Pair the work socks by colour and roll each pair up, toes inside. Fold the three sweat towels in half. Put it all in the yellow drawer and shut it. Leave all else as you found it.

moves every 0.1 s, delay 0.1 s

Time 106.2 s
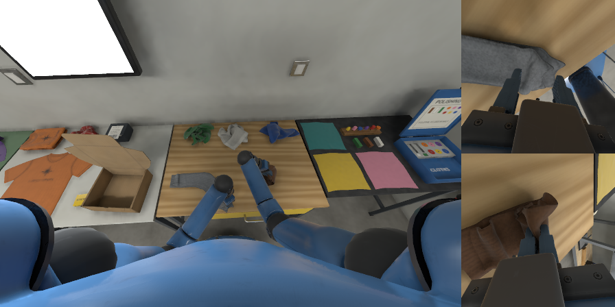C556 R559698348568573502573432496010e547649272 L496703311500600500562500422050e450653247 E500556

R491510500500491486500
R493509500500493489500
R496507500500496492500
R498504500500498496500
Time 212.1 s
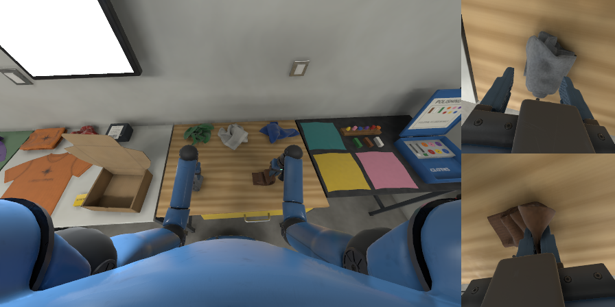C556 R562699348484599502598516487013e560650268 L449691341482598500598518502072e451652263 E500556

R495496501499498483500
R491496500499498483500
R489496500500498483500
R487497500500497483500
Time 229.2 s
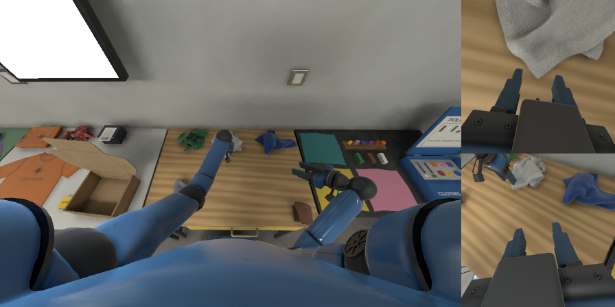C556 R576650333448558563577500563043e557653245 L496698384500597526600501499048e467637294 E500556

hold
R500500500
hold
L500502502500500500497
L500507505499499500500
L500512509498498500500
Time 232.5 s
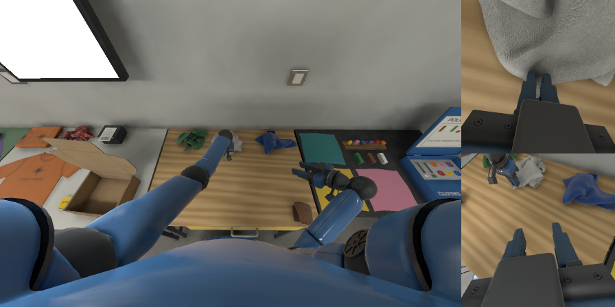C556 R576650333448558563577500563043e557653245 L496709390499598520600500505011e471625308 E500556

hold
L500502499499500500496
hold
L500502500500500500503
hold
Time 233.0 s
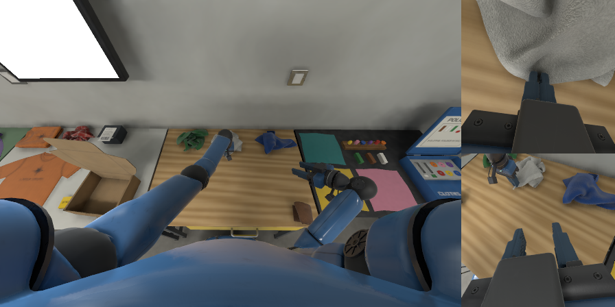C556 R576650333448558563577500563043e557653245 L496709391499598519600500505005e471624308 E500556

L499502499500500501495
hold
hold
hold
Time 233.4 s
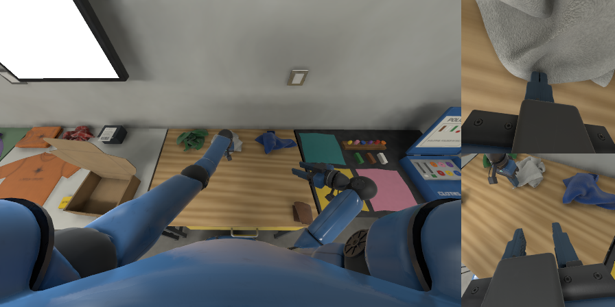C556 R576650333448558563577500563043e557653245 L496709391498598519600501505000e471624309 E500556

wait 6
L500502499500500500519
hold
hold
hold
hold
hold
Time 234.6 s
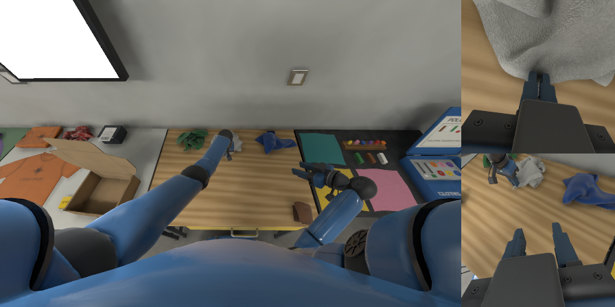C556 R576650333448558563577500563043e557653245 L496709390498598519600501505019e471624308 E500556

L500501499500501500519
hold
L500499500500500500515
L500496501
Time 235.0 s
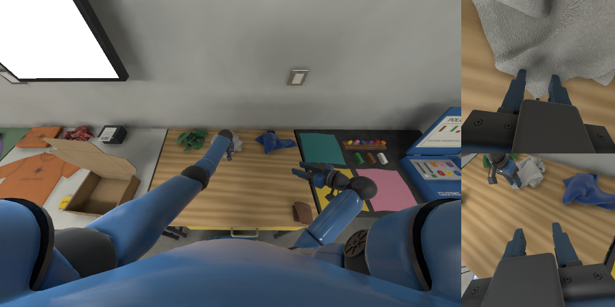C556 R576650333448558563577500563043e557653245 L496709390499598519600501504037e471625308 E500556

L500493502500500500511
L500490503
L500491503
hold
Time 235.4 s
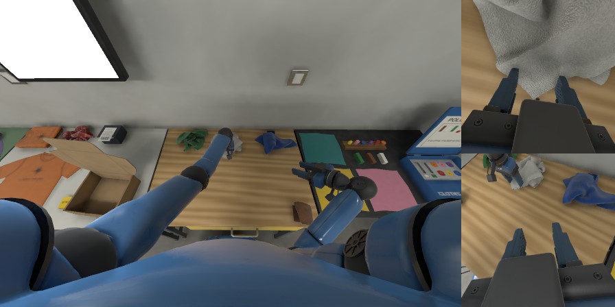C556 R576650333448558563577500563043e557653245 L496706391499598519600500505058e471625308 E500556

hold
hold
R500501500 L500499500
R500503500e500503500 Le499505499
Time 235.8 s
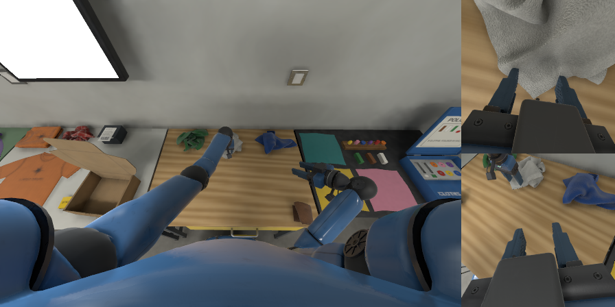C556 R576650333448558563577500563043e557653245 L496705392499598519600500505058e471625308 E500556

R500507500e500508500 L500499500e499510498
R500510500e500511500 Le499515497
R500513500e500514500 Le498518497
R500515500e500517500 Le498520497
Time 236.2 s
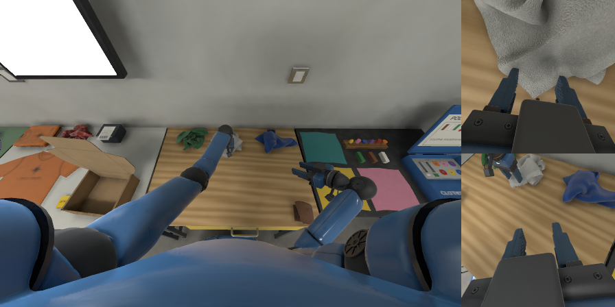C556 R576650333448558563577500563043e557653245 L496700392499598519600500505058e471626307 E500556

R500517499e500519500 Le498522497
R500518499e500520500 Le499522498
R499519500e500520500 Le499521499
R500519500e500519500 Le499520499
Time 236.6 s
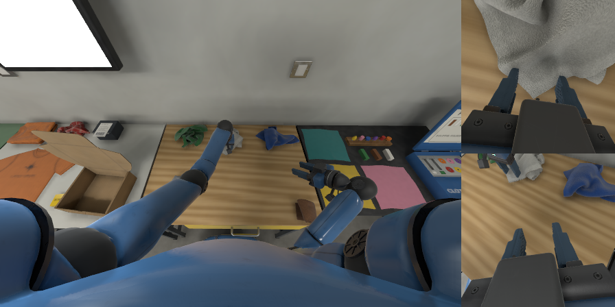C556 R576650333448558563577500563043e557652245 L496693392499598519600500505058e470626305 E500556

R500518500e501518501 Le499519500
R500516500e501517501 Le500517500
R500513500e500514500 Le500514501
R500510500e500511500 L500500500e500510501
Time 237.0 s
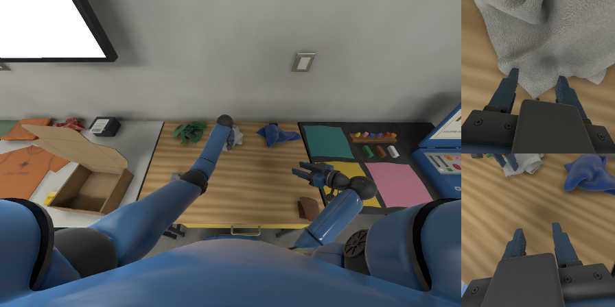C556 R576650333448558563577500563043e557653245 L496684392499598519600500505058e470628305 E500556

R500507500e500507500 Le500507501
R500504499e500504500
hold
hold
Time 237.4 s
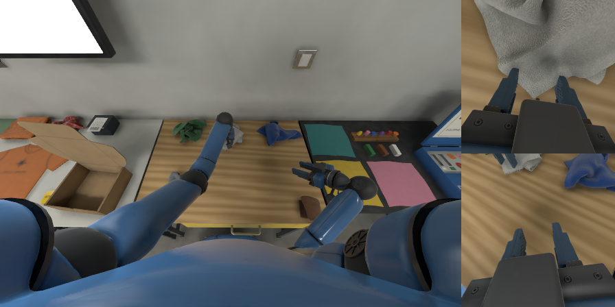C556 R576650333448558563577500563043e557653245 L496682392499598519600500505058e470628305 E500556

L499501500499500500500
L499502501497500500500
L499503502495499499500
L499504502492499499500
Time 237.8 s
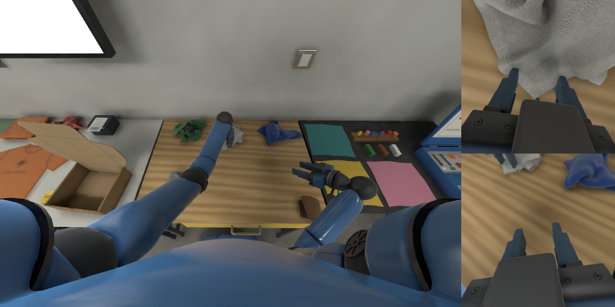C556 R576650333448558563577500563043e557653245 L496683392499599516600501505058e470627306 E500556

L498505502489499499500
L499505501490499500500
L500505500493499500500
L500505499
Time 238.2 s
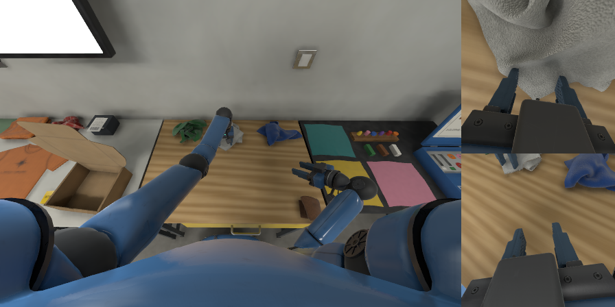C556 R576650333448558563578500563043e557653245 L495685392499600502600501506058e471617315 E500556

L499504499499500500500
L500504499
L500503500
L500503500
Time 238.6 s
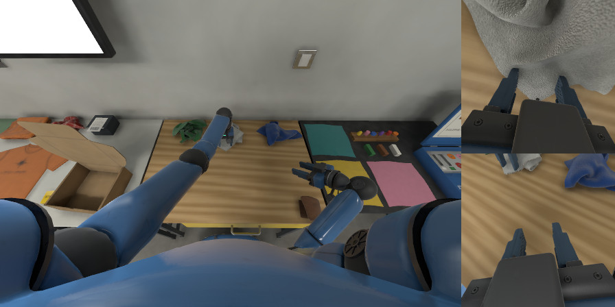C556 R576650333448558563577500563043e557653245 L495687393499600500600501507058e472613318 E500556

R500500501
hold
hold
L500503500500500500492
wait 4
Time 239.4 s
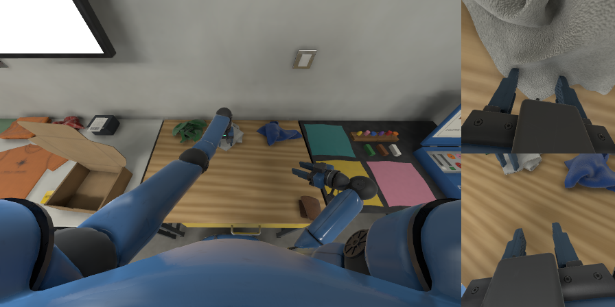C556 R576650333448558563577500563043e557653246 L495687393499600500600501507058e472613318 E500556

hold
L499503499500500500495
hold
hold
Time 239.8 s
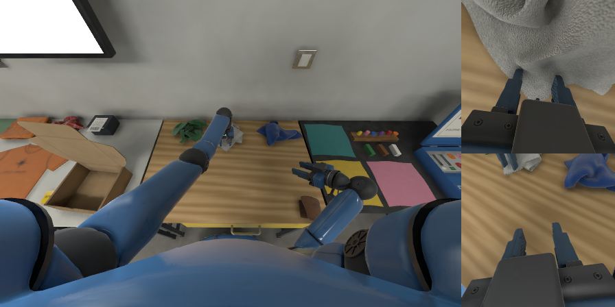C556 R576650333448558563577500563043e557653246 L495687393500600500600500507046e472613318 E500556

hold
L500503499499500500493
hold
L499503499500500500500
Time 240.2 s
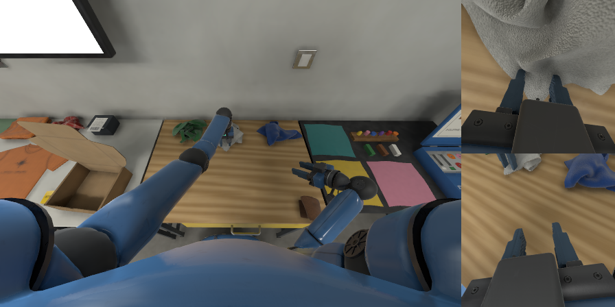C556 R576650333448558563577500563043e557653246 L496687393500600500600500507039e472612318 E500556

hold
L499503499500500500494
hold
hold
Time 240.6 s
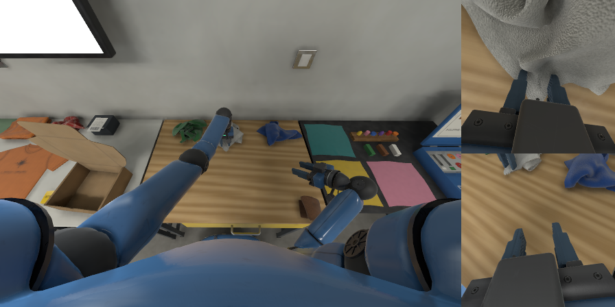C556 R576650333448558563577500563043e557653246 L495687393500600500600500506034e472613318 E500556

hold
L500503499499500500494
hold
hold
hold
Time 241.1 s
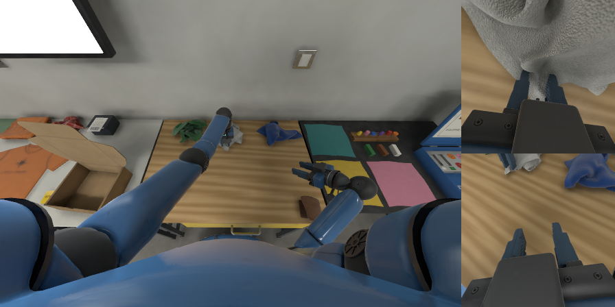C556 R576650333448558563577500563043e557653246 L495687393500600500600500506028e472612318 E500556

L499503499500500500494
hold
hold
hold
L500503499500500500493
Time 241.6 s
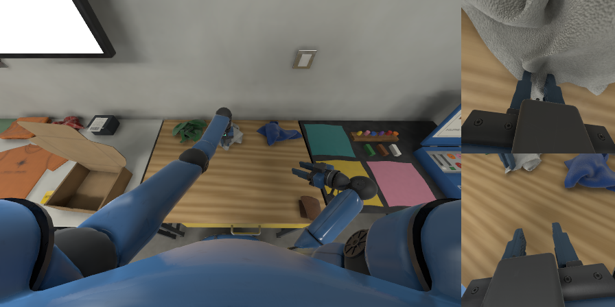C556 R576650333448558563577500563043e557653246 L495687393500600500600500506022e472613318 E500556

hold
hold
hold
L500503499499500500494
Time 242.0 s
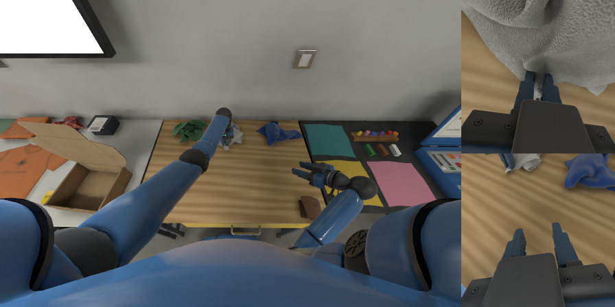C556 R576650333448558563577500563043e557653246 L495687393500600500600500506016e472613318 E500556

hold
hold
hold
L499502499500500500496
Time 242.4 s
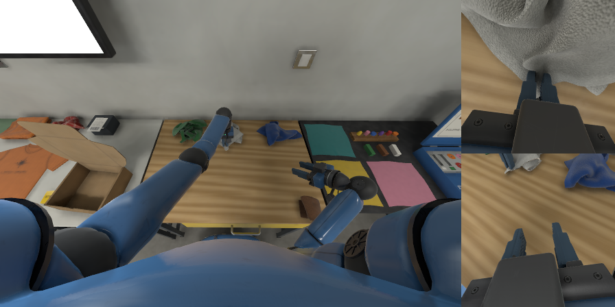C556 R576650333448558563577500563043e557653246 L496687393500600500600500506011e472612318 E500556

hold
hold
hold
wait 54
L500495496502501501500
